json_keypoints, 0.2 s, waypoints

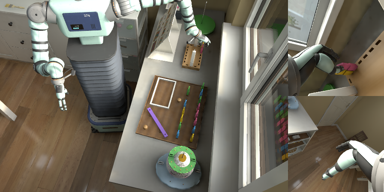R 455 -100 294, 0 0 -100, 100 0 0, 81, tips 13 -10 103, 18 89 104, 3 90 105. L -68 760 117, -25 14 -96, -29 -95 -6, 24, tips 13 -21 104, 18 -57 106, 3 -57 105. Base. Camera 1122 331 1405, -52 -1 -85, 3 100 -3
{"right": {"points": [455.2, -99.5, 413.6, 404.8, -99.8, 293.7, 505.4, -99.8, 293.5], "thumb": [12.7, -10.3, 103.3], "index": [17.8, 89.0, 104.3], "middle": [3.4, 89.6, 105.3]}, "left": {"points": [-38.0, 742.7, 232.3, -74.3, 738.8, 116.0, -61.6, 780.5, 118.8], "thumb": [13.0, -20.7, 104.3], "index": [18.4, -57.0, 105.7], "middle": [3.0, -56.9, 105.3]}, "base": [0.0, 0.0, 0.000]}

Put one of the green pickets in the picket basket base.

{"right": {"points": [456.5, -99.6, 413.0, 406.0, -99.7, 293.1, 506.6, -99.7, 293.0], "thumb": [12.6, -10.3, 103.3]}, "left": {"points": [87.4, 733.5, 253.2, 50.5, 727.4, 136.8, 64.2, 772.7, 139.7], "thumb": [13.1, -19.7, 104.3], "index": [18.4, -59.8, 105.7], "middle": [3.0, -59.1, 105.3]}, "base": [-0.2, 0.2, -0.001]}
